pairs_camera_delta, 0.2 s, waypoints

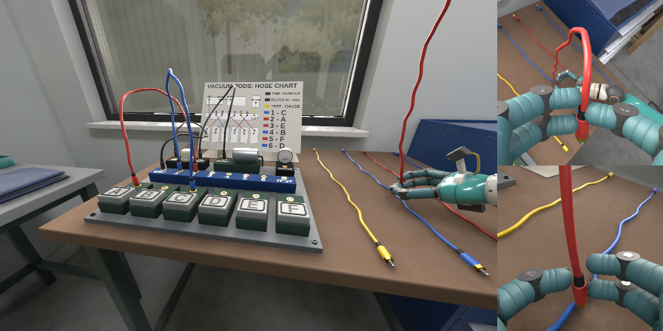R 389 48 435, -33 2 95, 88 -35 31, 11, tips 0 -15 130, 12 13 131, -12 13 131. L 234 -304 186, 67 56 49, 53 10 -84, 2, tips 0 12 129, 12 -6 132, -12 -8 130. Base. Head 0 23. Camera 250, 0 -92 -39

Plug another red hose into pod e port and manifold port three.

R: grip=-7 thumb thumb_x=+0 thumb_y=+3 thumb_z=+0 index index_x=+0 index_y=-5 index_z=+0 middle middle_x=+0 middle_y=-5 middle_z=+0 | L: position x=+0 y=+0 z=-1 grip=-2 thumb thumb_x=+0 thumb_y=-10 thumb_z=-6 index index_x=+0 index_y=+10 index_z=-6 middle middle_x=+0 middle_y=+8 middle_z=-4 | base forward=+1 left=+0 turn_left=+0.0
